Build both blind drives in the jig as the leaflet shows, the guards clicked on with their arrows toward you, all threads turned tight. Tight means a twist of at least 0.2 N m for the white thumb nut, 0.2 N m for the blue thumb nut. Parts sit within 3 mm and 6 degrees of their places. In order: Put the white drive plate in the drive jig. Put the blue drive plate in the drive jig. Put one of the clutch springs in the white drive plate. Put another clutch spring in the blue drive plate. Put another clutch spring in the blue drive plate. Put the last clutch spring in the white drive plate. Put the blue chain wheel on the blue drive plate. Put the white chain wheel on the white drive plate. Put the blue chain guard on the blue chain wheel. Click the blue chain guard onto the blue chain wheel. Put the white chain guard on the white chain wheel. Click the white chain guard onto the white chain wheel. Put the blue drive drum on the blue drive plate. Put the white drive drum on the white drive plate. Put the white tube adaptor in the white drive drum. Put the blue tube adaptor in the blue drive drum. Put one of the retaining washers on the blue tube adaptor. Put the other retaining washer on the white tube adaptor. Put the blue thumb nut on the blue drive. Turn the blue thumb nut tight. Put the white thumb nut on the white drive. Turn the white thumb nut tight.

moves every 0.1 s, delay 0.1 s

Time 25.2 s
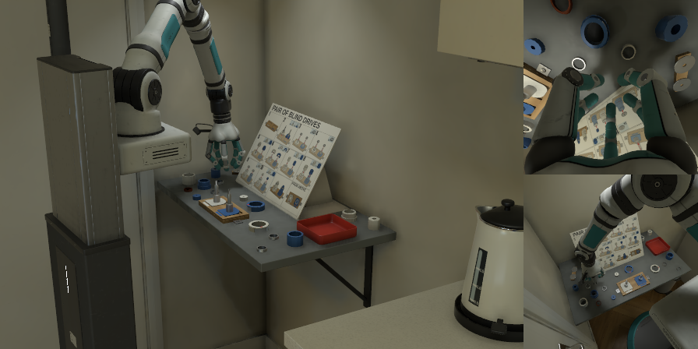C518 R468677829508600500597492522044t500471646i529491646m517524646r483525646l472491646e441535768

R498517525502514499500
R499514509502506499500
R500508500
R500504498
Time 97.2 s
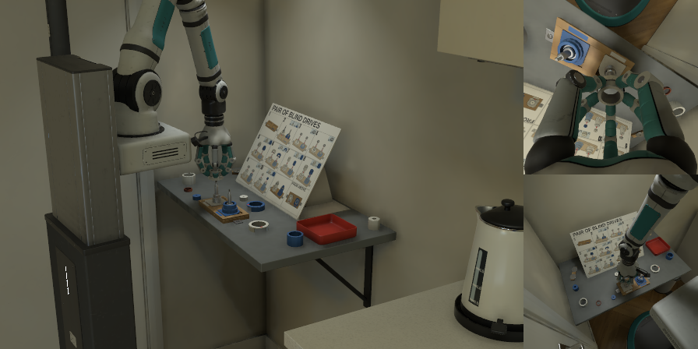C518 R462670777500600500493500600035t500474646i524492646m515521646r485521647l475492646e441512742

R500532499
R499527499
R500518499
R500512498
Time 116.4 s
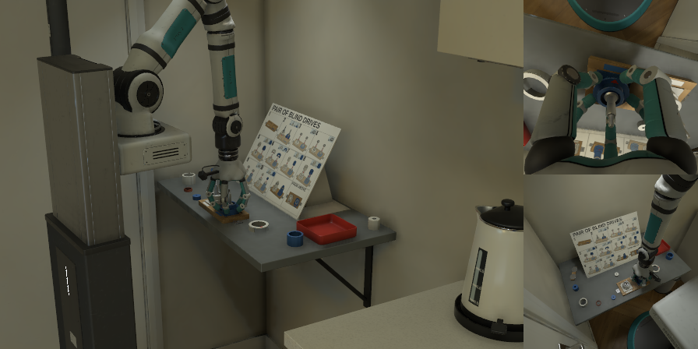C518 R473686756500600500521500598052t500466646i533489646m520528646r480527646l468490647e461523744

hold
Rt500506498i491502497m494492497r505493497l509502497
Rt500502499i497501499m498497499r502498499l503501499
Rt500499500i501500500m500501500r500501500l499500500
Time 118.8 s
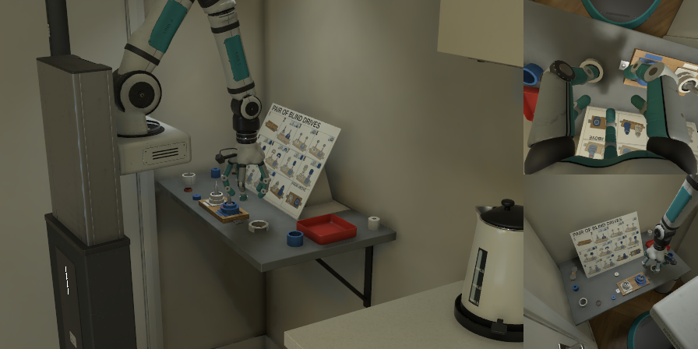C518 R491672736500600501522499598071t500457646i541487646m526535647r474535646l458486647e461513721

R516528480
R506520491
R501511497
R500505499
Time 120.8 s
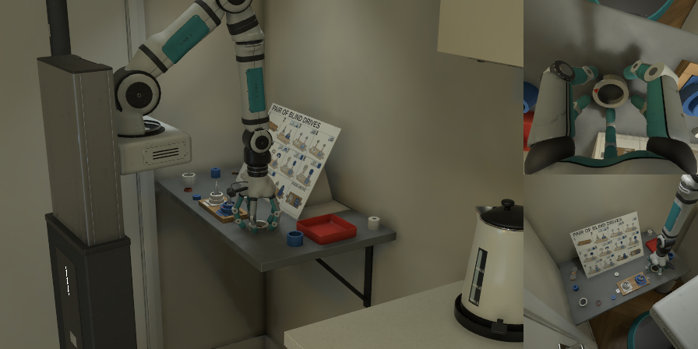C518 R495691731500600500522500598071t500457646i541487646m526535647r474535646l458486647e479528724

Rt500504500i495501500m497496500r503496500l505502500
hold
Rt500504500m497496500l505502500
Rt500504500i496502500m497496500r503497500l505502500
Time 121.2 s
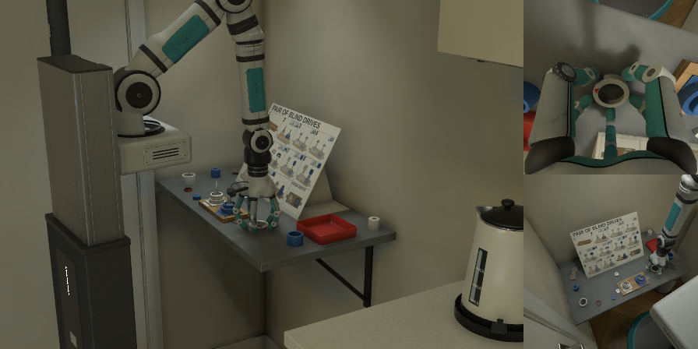C518 R495691731500600500522500598063t500461646i537488646m523532647r477532646l463488647e479528724

Rt500504500i496502500m497496500r503497500l505501500
Rt500504500i496502500m497496500r503497500l505501500
Rt500504500i496501500m497496500r503496500l506501500
Rt500504500i498500500m500500499r501499500l501500499
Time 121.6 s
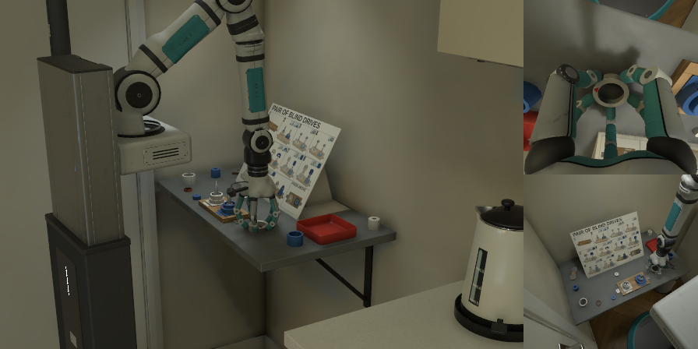C518 R495691731500600500522500598055t500465646i534489647m521529647r479529647l467489647e479528724

Rt500501500i497501499m497497498r502497499l504502498
Rt500504498i492503497m494492496r505493497l509504496
Rt500507497i487504495m491488495r508489495l514505495
Rt500508497
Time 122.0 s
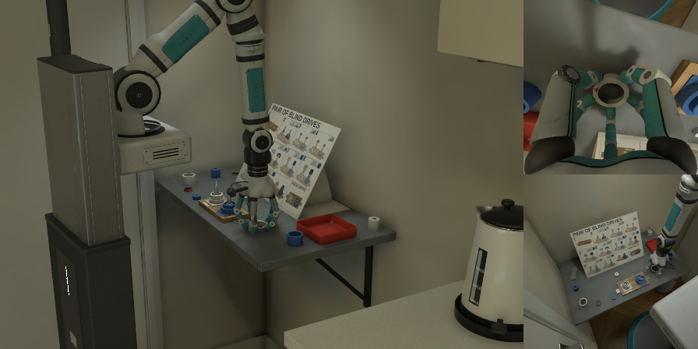C518 R495691731500600500522500598053t500466646i533489646m521527646r480528646l468489647e479528724

R500493499
R499484499
R499468499m491490496
R498456502500502500500
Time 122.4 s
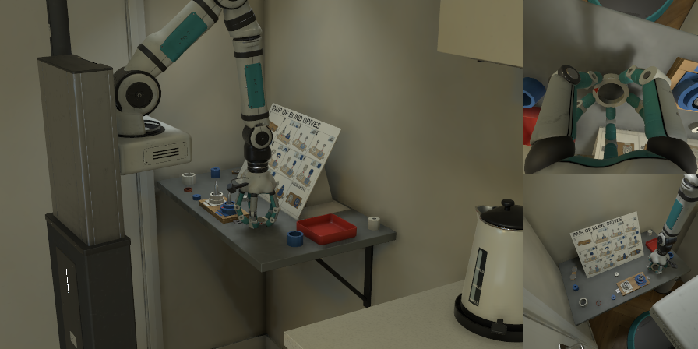C518 R495684731500600500522500598053t500466646i533489646m521527646r480528646l468489647e473522722

R490452512500511500500
R482457523500521500500
R475471532500529501500
R472485537500534501500
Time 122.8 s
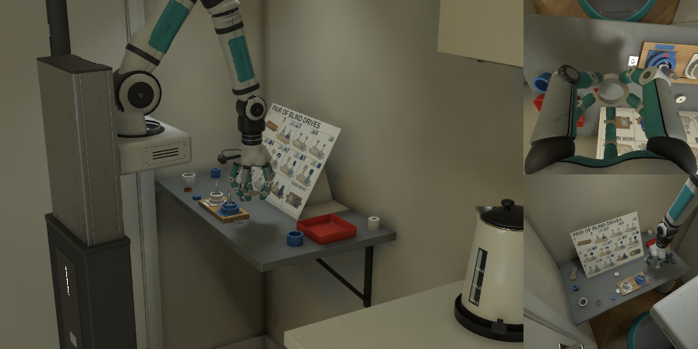C518 R489666740501600500548500588053t500466646i533489646m521527646r480528646l468489647e455509721

R471494539501536501500
R471496539501535500500
R471496538501535500500
R471496538501535500500
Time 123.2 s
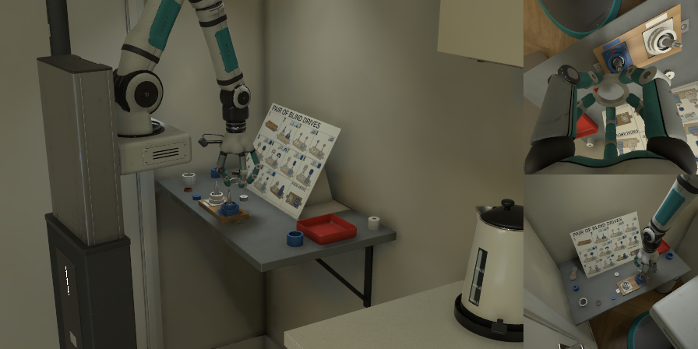C518 R475664759501600500588499547053t500466646i533489646m521527646r480528646l468489647e446508729

R471496539501536501500
R471498539501535501500
R473500536501533501500
R481503524501523501500
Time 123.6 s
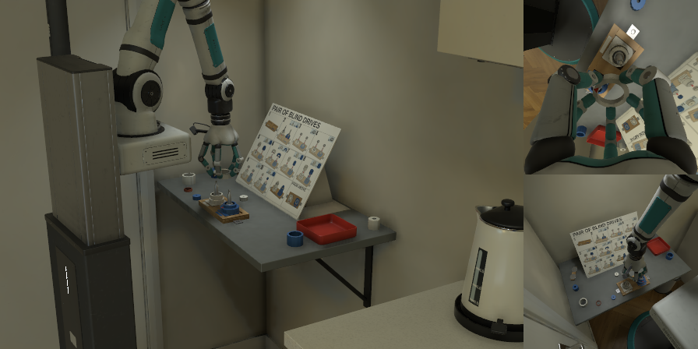C518 R465663773501600499600499504053t500466646i533489646m521527646r480528646l468489647e440509736

R490505513501513500500
R496505504i489505496
R498502502500502500500
hold
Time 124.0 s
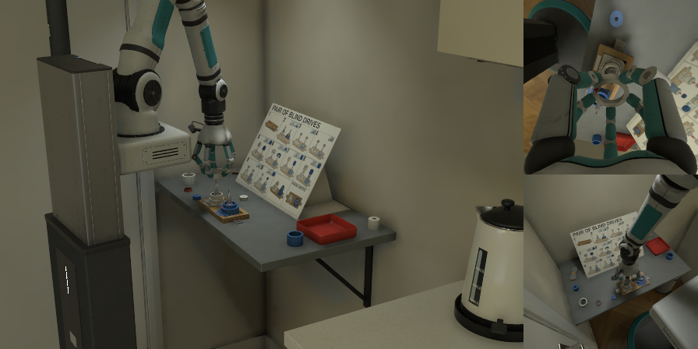C518 R462665777501600499600499492053t500466646i533490646m521528646r480528646l468489647e439510739

R499500499501500501500
hold
hold
R500499499
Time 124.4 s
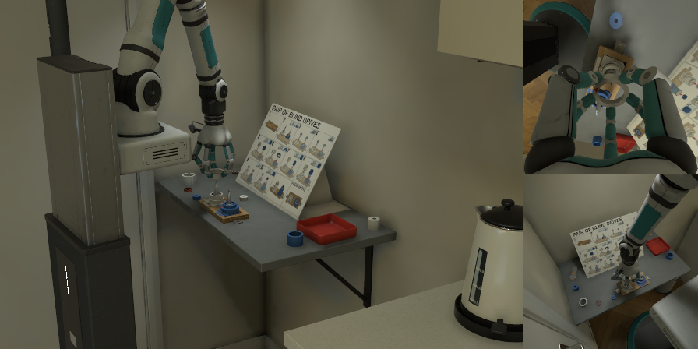C518 R462665777500600500600500492053t500466646i533490646m521528647r480528646l468489647e440510739

hold
hold
R500508499500498500500
R500518499500496499500
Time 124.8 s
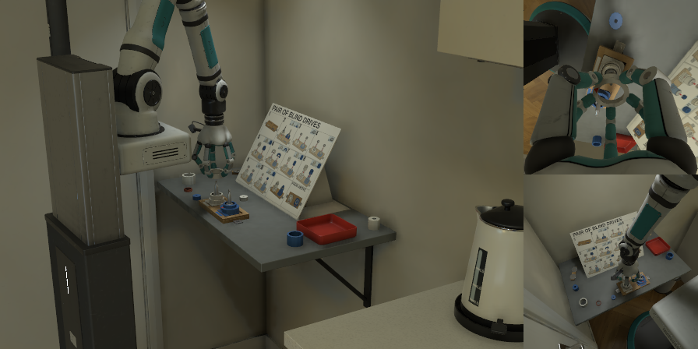C518 R462666777500600500600500493053t500466646i533490646m521528647r480528646l468489647e440511740

R500528499
R500532499500499500500
R500529498
R500522498
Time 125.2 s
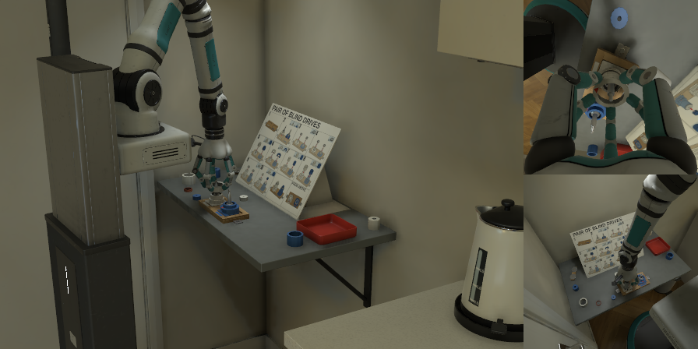C518 R462679777500600499600500496053t500466646i533490646m521528647r480528646l468489647e446519750

R499514498
R499509499
R500508499
R500509499
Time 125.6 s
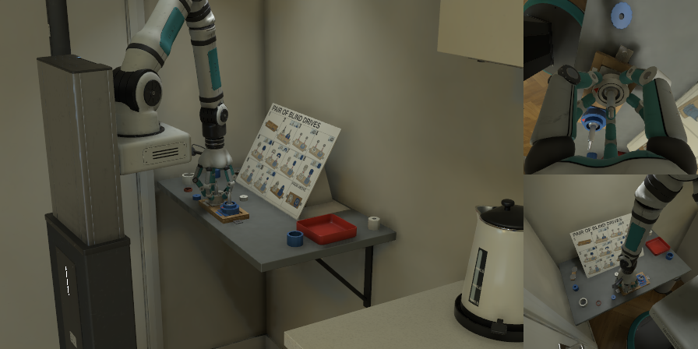C518 R462684777500600500600500496053t500466646i533490646m521528647r480528646l468489647e448523754

R500506499
Ri488503496l512506496
hold
hold
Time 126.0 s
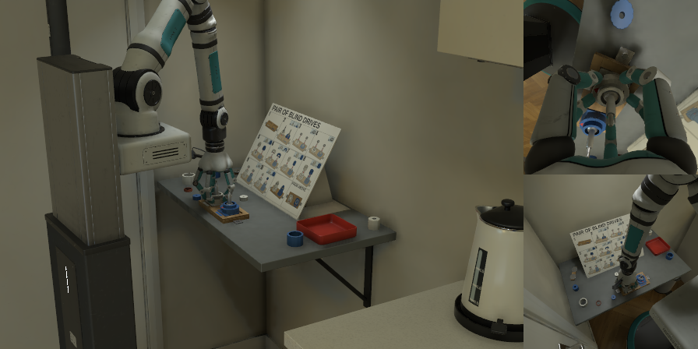C518 R462686777500600500600500496053t500466646i532489646m521528646r480528646l468489647e449525755

Rt500504499i494502498m496495498r504495498l506503498
Rt500500501i500501500m499500500r500499500l500499500
Rt500499500i501500500m500501500r500501500
Ri501500500m500501500r500501500l499500500
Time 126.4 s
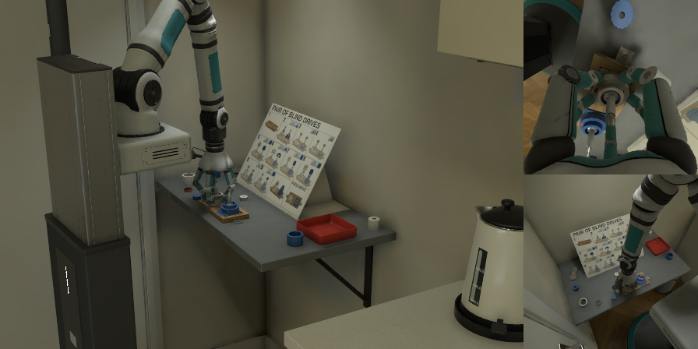C518 R462686777500600500600500496055t500465647i534489646m521529647r479529646l467489647e449525755

Rt500499499i501500500m501501500r500501500l499500500
Rt500499500i501500500r499501500
Rt500495500i504499500m503503500r497503500l496499500
Rt500496500m502503500
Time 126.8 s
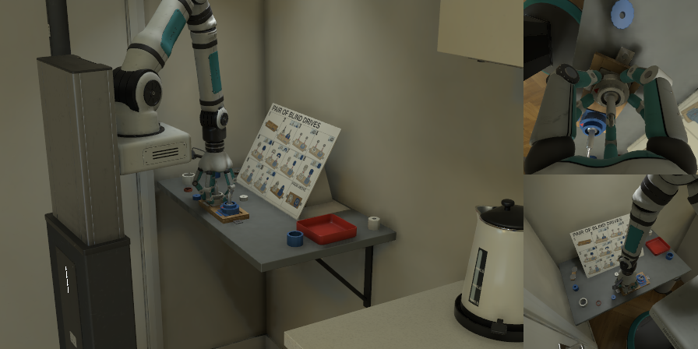C518 R462686777500600500600500496058t500463646i535489646m522530647r478531646l465488647e449525755

Rm502503500r498502500l496499500
Rt500499500i502499500
R500497499
R500493499
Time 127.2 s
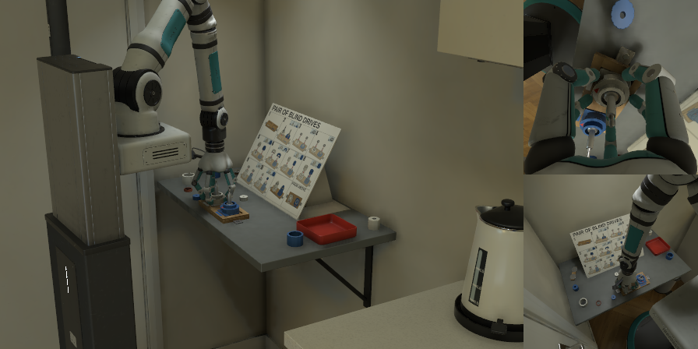C518 R462686777500600500600500496064t500460646i539488647m524533647r476533646l462487647e449524755

R500491499t500499501
R500491499
R500493499t500499500
hold
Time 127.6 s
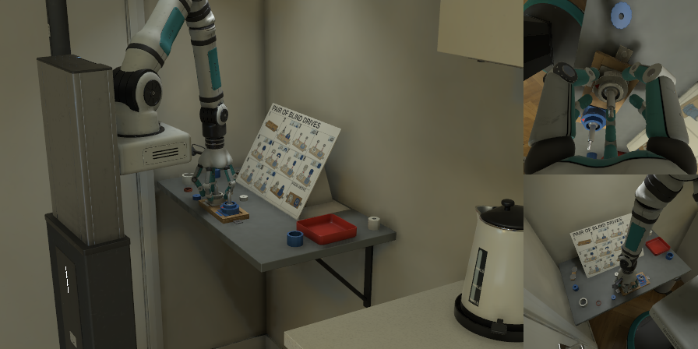C518 R462683777500600500600500496065t500459647i539488647m524533647r476533646l461487647e448522753

Rr500501500
hold
hold
Rt500503500i497501500m497497499r502497500l504502499
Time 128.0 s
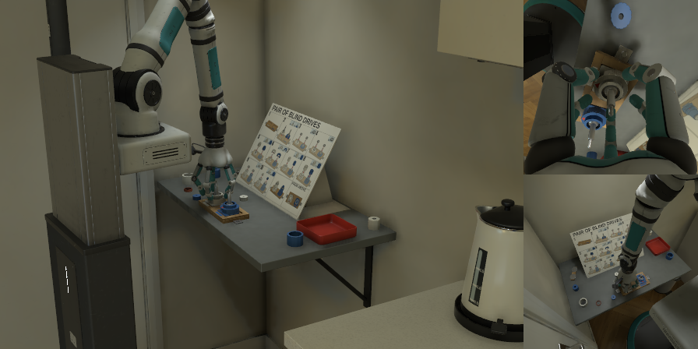C518 R462683777500600500600500496066t500459646i539488647m524533647r476533647l461487647e448522753

Rt500506500i495501500m496496499r504494500l506502499
Rt500510500m497496500r503496500
Rt500504500i495501500m497497500r503496500l505501500
Rt500504500i495502500m498497500r503496500l504501500
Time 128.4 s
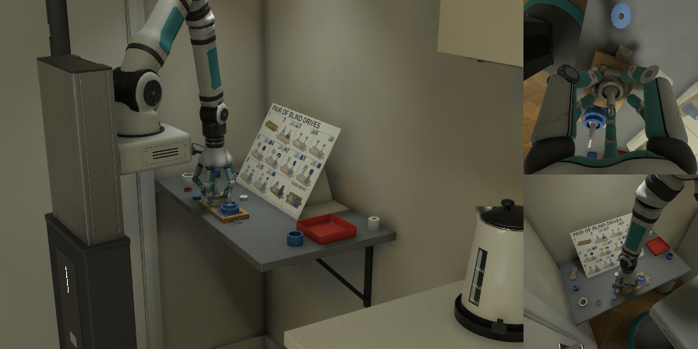C518 R462683777500600500600500496053t500467646i534489647m521529646r480529647l467489646e448522753

Rt500502500m497496500l504501500
Rt500508498i491503497m494492497r506492497l509503497
Rt500501500i499500500m500499500r500499500l501500500
R500501499t500502499i496501499m498497499r502497499l503501499
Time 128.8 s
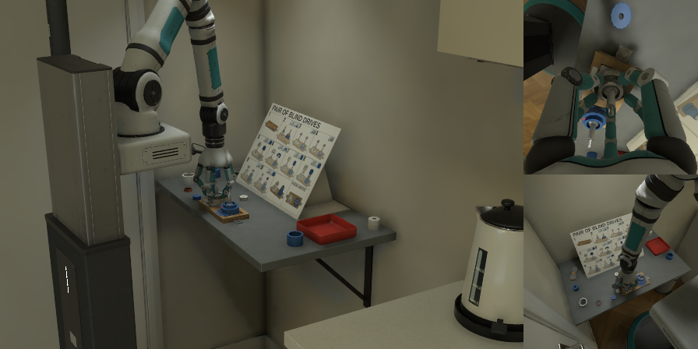C518 R462683777500600500600500496040t500472645i527491645m517523645r484523645l473491645e448522753

R500504499t500497501i502499501m502502501r498502501l497499501
R500507499m501501501l498500501
R500509498
R500513498i503500502r499503502
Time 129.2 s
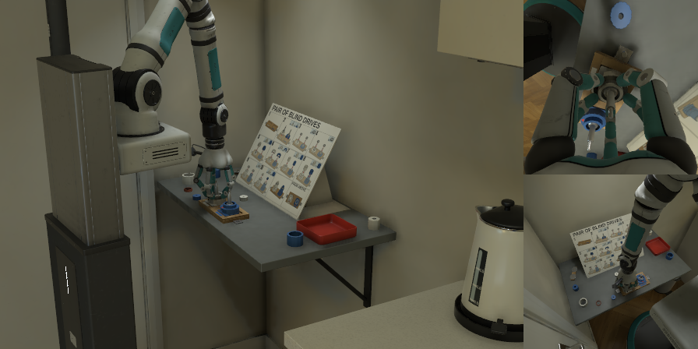C518 R462684777501600500600499496043t500469646i527491645m517524645r483523645l472491645e448523754

R499516499m501502502r498503502l497500502
R499516499t500503499i499501500m499499500r501499500l501501500
Rt500508497i493503498m495493497r505493497l508503498
R500514498t500512495i486505495m491487494r510488494l515505495
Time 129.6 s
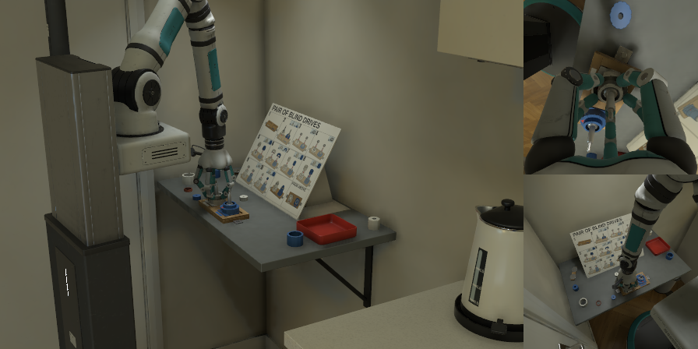C518 R462684777501600500600499496038t500472645i526491644m516522644r484521644l474491644e448523754

R499508498t500513494i483507493m489485492r512485492l518506493
R500503498
R500498498t500510495i487505494m492488494r509488494l513504494
R500496498t500509497i489504496m493491496r507490496l511504496
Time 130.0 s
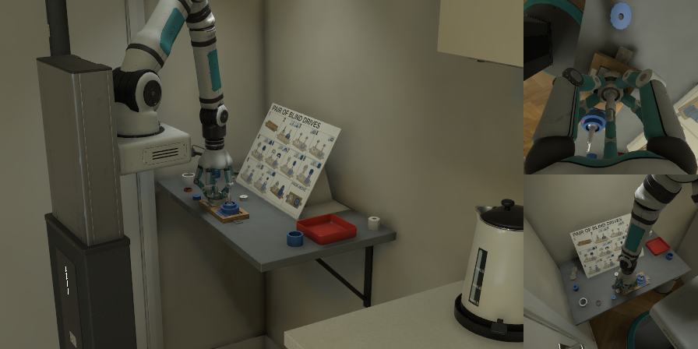C518 R462684777500600500600500495036t500473645i524491644m515520644r485520644l476492644e448523754

Rt500507498i491504497m494493497r506493497l509503497
Rt500505498i493503497m495495497r505495497l506503497
Rt500502498i496502498m497497498r503497498l504502498
Rt500501499i498501499m499499499r502499499l501501499
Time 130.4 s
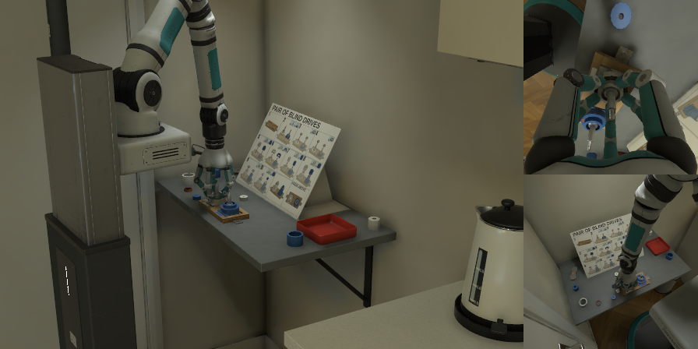C518 R462683777500600500600500495037t500473645i525491644m515521644r484521645l475492644e448523753

Rt500501500i499501500m499499500r501499500l501500500
Rt500500501i499500500m500499500r500499500l501500500
Ri499500500m500499500r500499500l501500500
Rt500499500i500500499m500500499r500500499l500500499
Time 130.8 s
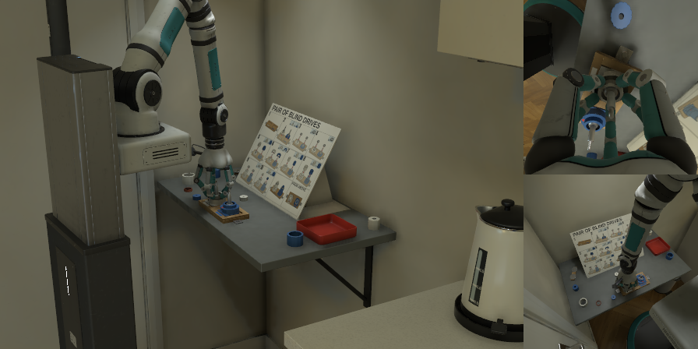C518 R462683777500600500600500496039t500472646i526491645m516522645r484521645l474491645e448522753

Ri501500500l499500500
Rt500498500m501501500r499501500
Rt500495500i505499500m503505500r497505500l495498500
Rt500491500i510497501m506509501r494509501l491497501
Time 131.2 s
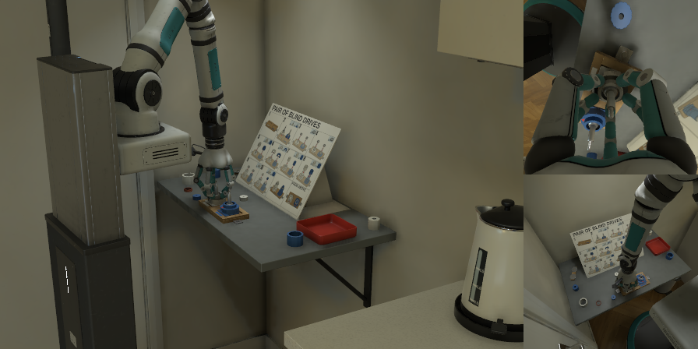C518 R462683777500600500600500496042t500470646i527491645m517523645r483523645l473491645e448522753

Rt500489500i512497501m507510501r493510501l489496501
Rt500492501m506508502r494508502l491497502
Rt500495501r497505501l494498501
Ri503499501
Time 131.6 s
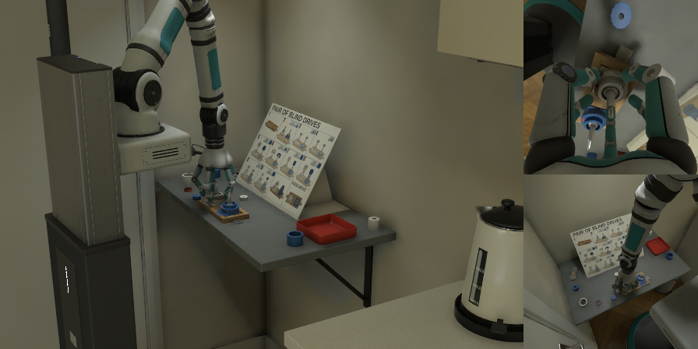C518 R462683777500600500600500496066t500459647i539488646m524533646r476533647l461487646e448522753

R500502498
R500506498l499500500
R500507499
R500504500
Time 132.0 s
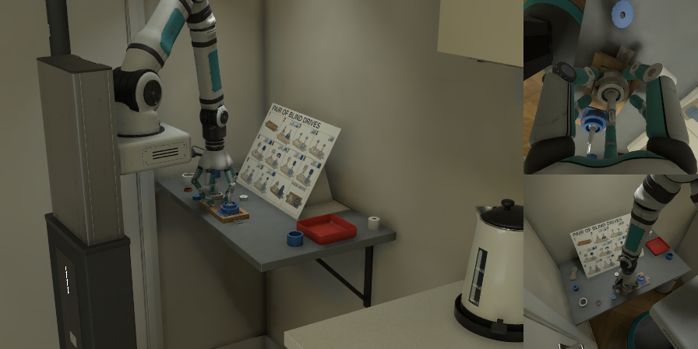C518 R462686777500600500600500496067t500458647i540487647m524533647r476534647l460487646e449524755

R500502499
hold
hold
hold
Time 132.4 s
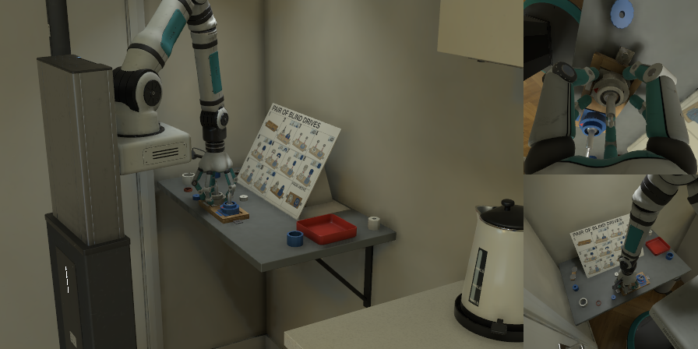C518 R462686777500600500600500496067t500458647i540487647m524533647r476534647l460487646e449525755

hold
hold
Rt500504500i496501500m498497500r502497500l503501500
Rt500505500i495502500m497496500r503496500l504502500
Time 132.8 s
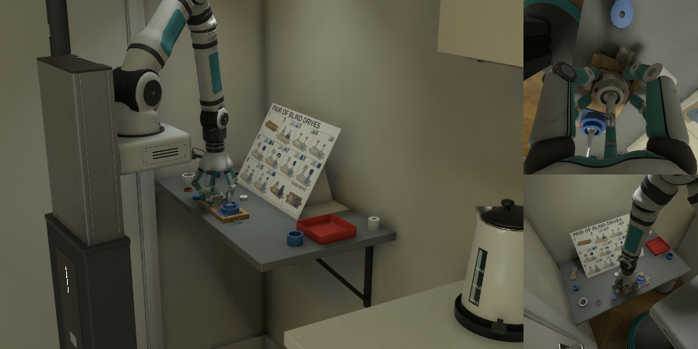C518 R462686777500600500600500496066t500459647i540487647m524533647r476533647l461487646e449525755

Rt500505500i495502500m497496500l504502500
Rt500505500i495502500m497496500r503496500l504502500
Rt500505500i495501500m497496500r503496500l505501500
Rt500503500i495501500m497496500r503496500
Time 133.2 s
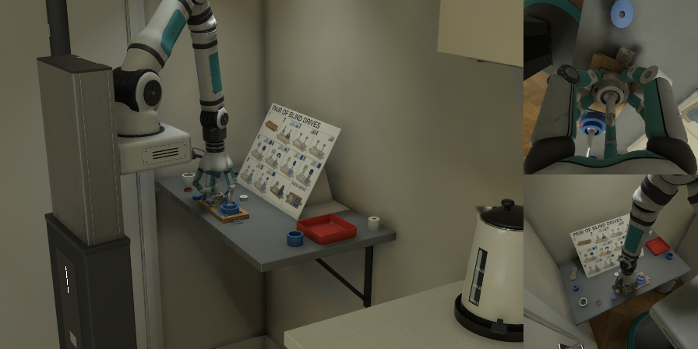C518 R462686777500600500600500496055t500465647i534489647m521529647r479529647l465489647e449525755

Rt500500499i499500500m500500499r500500499l505501500
Rt500504498i495502498m497496498r503496498l503501498
Rt500508497i491503496m494492497r505492497l508503497
Rt500511496i486505494m491488495r508489495l512504495
